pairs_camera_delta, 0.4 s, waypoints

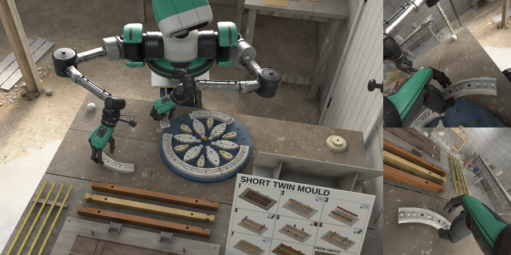R -335 111 1608, -1 68 73, -58 59 -56, 46, tips 15 16 124, 24 77 125, 6 77 125, -9 40 66, -21 39 59. L -118 -44 1725, -1 65 76, 100 -3 4, 29, tips 15 -23 124, 24 -67 126, 7 -67 125, -10 -42 56, -22 -42 51. Base. Camera 1309, 1 -68 -73

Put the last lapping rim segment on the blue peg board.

R: position x=+0 y=+1 z=+0 rotation rx=-0.1 ry=+0.0 rz=-0.1 grip=+1 thumb thumb_x=+0 thumb_y=+0 thumb_z=+0 middle middle_x=+0 middle_y=+0 middle_z=+0 ring ring_x=+0 ring_y=+0 ring_z=+0 little little_x=+0 little_y=+0 little_z=-1 | L: position x=+31 y=+10 z=-7 rotation rx=+0.3 ry=+19.7 rz=+21.0 grip=-15 thumb thumb_x=+4 thumb_y=-34 thumb_z=-12 index index_x=-2 index_y=+19 index_z=-6 middle middle_x=-1 middle_y=+15 middle_z=-6 ring ring_x=+0 ring_y=+0 ring_z=+0 little little_x=+1 little_y=+1 little_z=+0 | base forward=+0 left=+0 turn_left=+0.0
